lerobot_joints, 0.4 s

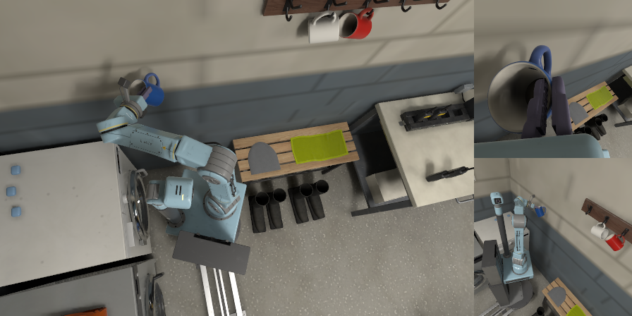R joints -60 4 24 99 141 -109 108, 294 354 565, 94 -16 -29, 0 -88 47, 7. Torso joints 590. Base. Camera -148 62 1446, 31 -6 -95, 22 -97 14
{"j1.pos": -59.9, "j2.pos": 3.8, "j3.pos": 23.8, "j4.pos": 99.1, "j5.pos": 140.7, "j6.pos": -108.9, "j7.pos": 108.2, "grip.pos": 10, "t1.pos": 589.6, "forward.pos": 0.0, "left.pos": 0.0, "turn_left.pos": 0.0}

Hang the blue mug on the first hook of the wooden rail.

{"j1.pos": -52.7, "j2.pos": -3.8, "j3.pos": 17.8, "j4.pos": 97.4, "j5.pos": 139.0, "j6.pos": -107.2, "j7.pos": 96.8, "grip.pos": 1, "t1.pos": 589.6, "forward.pos": 0.0, "left.pos": 0.0, "turn_left.pos": 0.0}
